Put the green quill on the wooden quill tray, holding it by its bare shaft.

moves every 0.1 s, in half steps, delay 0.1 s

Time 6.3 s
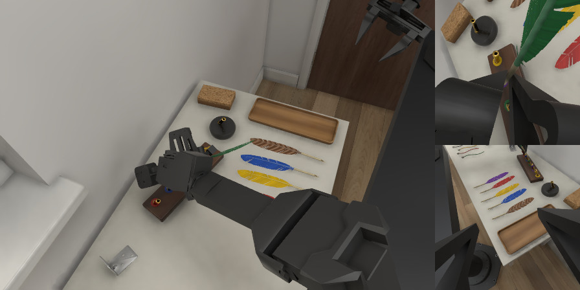C554 R585625406435558451429477567066 L486657358523572565530559425004

L588456604502506557500
L583464605502508557500
L582482602500510556500
L580496602498510554500
L576506607498512554500
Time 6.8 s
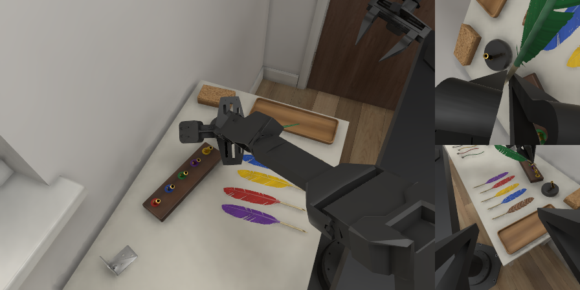C554 R585625406435558451429477567066 L503657376500580561507560421004

L578516607498512554500
L576514607498512554500
L579512605498514554500
L574516602498514549500
L570520594499512546500
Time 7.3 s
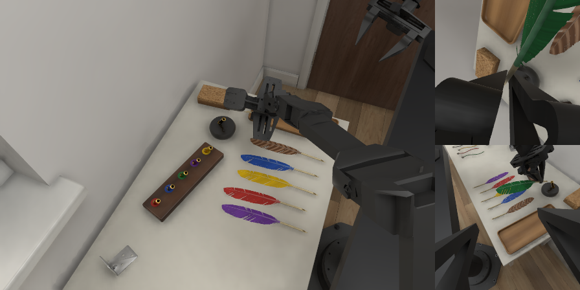C554 R585625406435558451429477567066 L517663394477578557484555418004

L561524583499510539500
L551526572501508532500
L539526558501506525500
L528524546502504520500
L517518532
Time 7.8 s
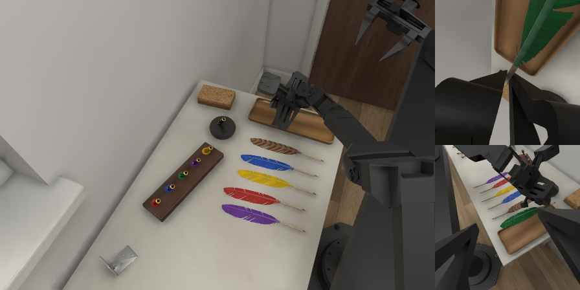C554 R585625406435558451429477567066 L528671408462573557467546418004

L510512524
hold
L502488513
L502480513
hold
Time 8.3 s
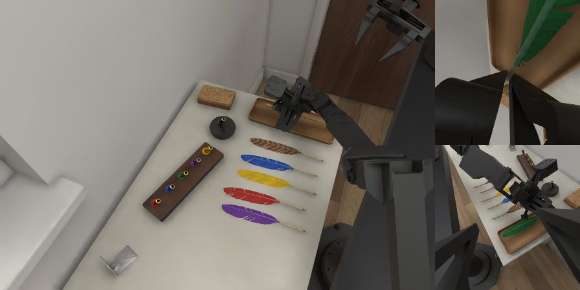C554 R585625406435558451429477567066 L531678411459572556464544418004

L502478513
L499484510508496500500
L495492509509490498500
L494500507511486497500
L494506505509484497500
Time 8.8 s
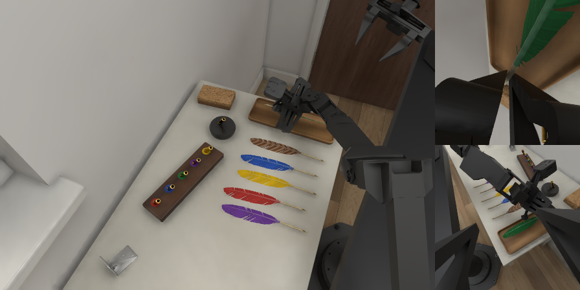C554 R585625406435558451429477567066 L530678411458571556466545417004

L494504507509486498500
L495504509509488498500
L497502510
L498498512
L500492513
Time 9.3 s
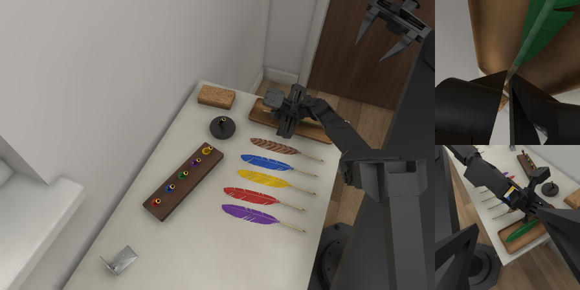C554 R585625406435558451429477567066 L529684410454571554476548416004

hold
hold
hold
L503482511504500501512
hold
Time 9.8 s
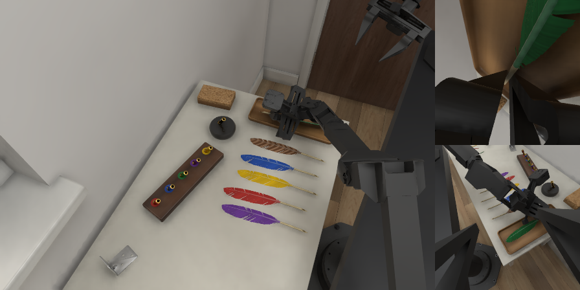C554 R585625406435558451429477567066 L529685410454570554476549416013

hold
L500488506
L502482507504500499500
L501446511508500500500
L503408511510500501500
L508382507
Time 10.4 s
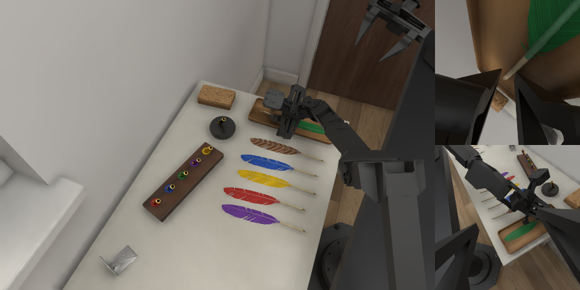C554 R585625406435558451429477567066 L529684410454570554476549416016

L515358500
L524342490
L529344480513500500500
L533354472
L534366471
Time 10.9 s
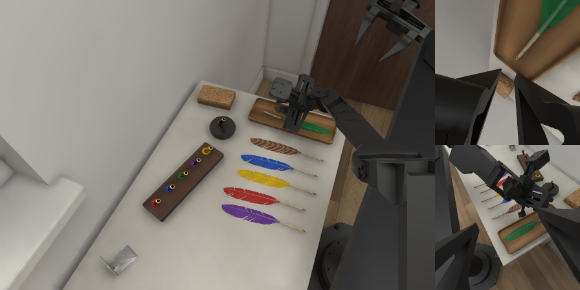C554 R585625406435558451429477567066 L532671406453570554476549416016

L530382476
L524396482
L516412490
hold
hold
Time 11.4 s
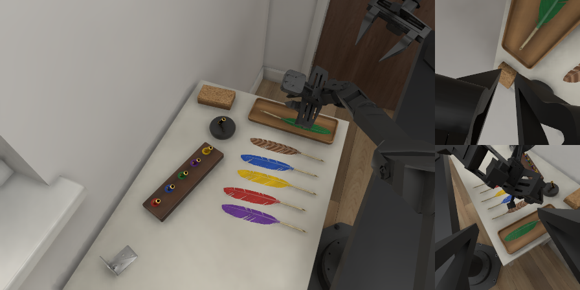C554 R585625406435558451429477567066 L537661401454570554476549416016

hold
hold
hold
hold
hold
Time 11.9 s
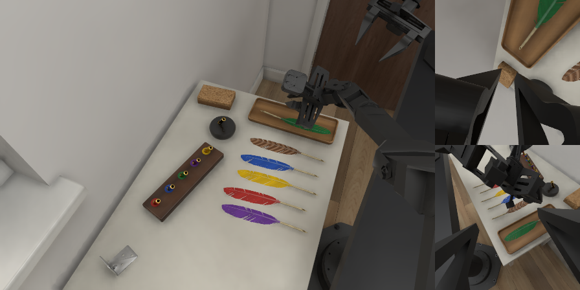C554 R585625406435558451429477567066 L537661401454570554476549416016

hold
hold
hold
hold
hold
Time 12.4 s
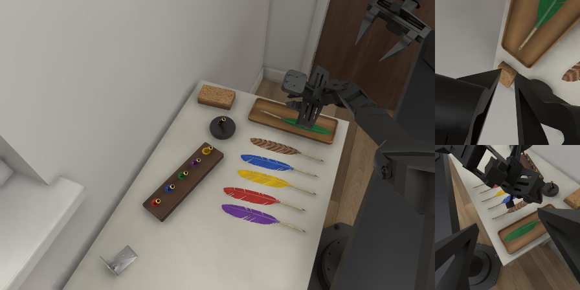C554 R585625406435558451429477567066 L537661401454570554476549416016

done
